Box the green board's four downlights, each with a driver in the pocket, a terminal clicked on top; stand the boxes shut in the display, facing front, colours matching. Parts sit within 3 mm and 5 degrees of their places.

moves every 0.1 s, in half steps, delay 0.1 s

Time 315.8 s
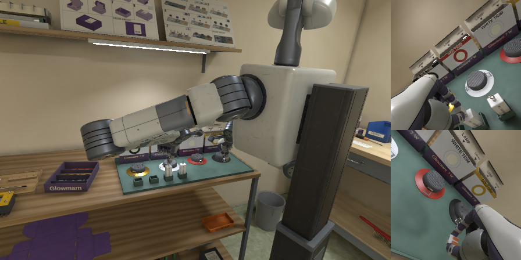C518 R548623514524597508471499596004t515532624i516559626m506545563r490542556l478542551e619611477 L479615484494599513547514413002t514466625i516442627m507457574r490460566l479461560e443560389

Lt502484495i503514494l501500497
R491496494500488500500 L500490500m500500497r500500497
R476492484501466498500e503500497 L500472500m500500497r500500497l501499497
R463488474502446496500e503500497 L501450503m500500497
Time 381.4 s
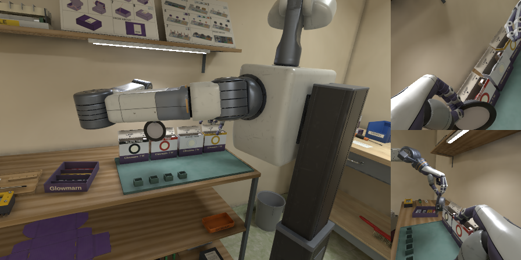C518 R526587528449574456414458530090t515494624i524600626m506600626r490540566l478539560e651571523 L454578511501597524494524403000t516459623i522446625m507447625r490457556l478458551e438540395

R536484506538506453500 L399500511502448501500
R538484507538506453500 L407504521502452501500
R540486508539506451500 L423506531500460500500i495518491
R541484510535506456500 L444510538499472502500e504500545
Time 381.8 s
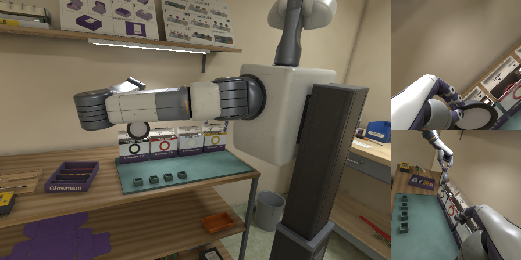C518 R535585529475595480405480525090t515494624i524600626m506599626r490540566l478539560e651559531 L434578513493597523528524407000t515460623i525448625m507446625r490457556l478458551e438541397

R545484512527504466500 L464510541499482502500
R539488509518504477500 L482508534i497520490
R524494503509502489500 L495504517
hold
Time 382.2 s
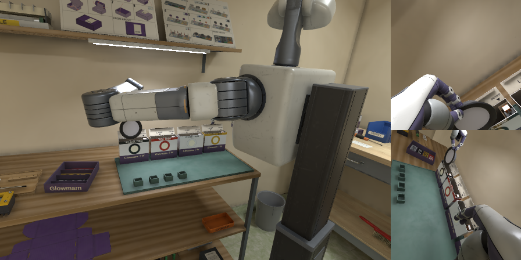C518 R544582532498600499404499527090t515494624i524600626m506599626r490540566l478539560e648555534 L426580520490597522541524412000t515460623i522447625m507447625r490457556l478458551e439541405

L500498500502500501500t504464480i496518491
hold
L500500500
hold
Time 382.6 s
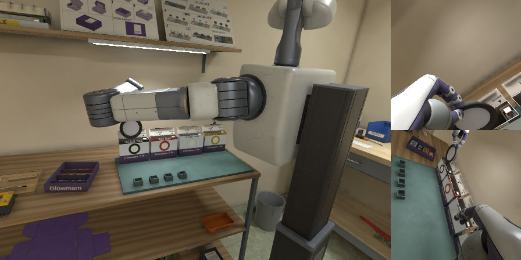C518 R545582532500600501404500527090t515494624i524600626m506599626r490540566l478539560e648555534 L425580521489597522541525412000t515460623i524447625m507447625r490457556l478458551e439541406

L501508498507496505500
L501516498511494509500
L501532498
L499538502
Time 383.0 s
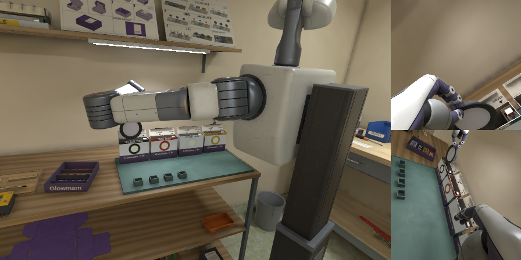C518 R545582532500600501404500527090t515494624i524600626m506599626r490540566l478539560e648555534 L425582521486596525542529414000t515460623i524447625m507447625r490457556l478458551e439543404

L498546504
L500548504498500499500
L500556504
L498562504498500499500
